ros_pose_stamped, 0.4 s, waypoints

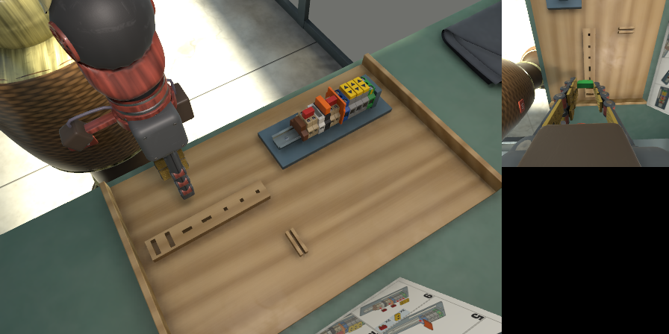R 453 194 174, 1 0 -100, 98 19 1, 34. Camera 738 235 644, -48 12 -87, 33 94 -5
pose: {position: {x: 0.4526, y: 0.1943, z: 0.1745}, orientation: {x: 0.635, y: 0.772, z: 0.003, w: 0.005}}
gripper: {position: 0.0343}

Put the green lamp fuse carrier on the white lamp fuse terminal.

pose: {position: {x: 0.4006, y: 0.3312, z: 0.1739}, orientation: {x: 0.636, y: 0.772, z: 0.007, w: 0.005}}
gripper: {position: 0.0245}
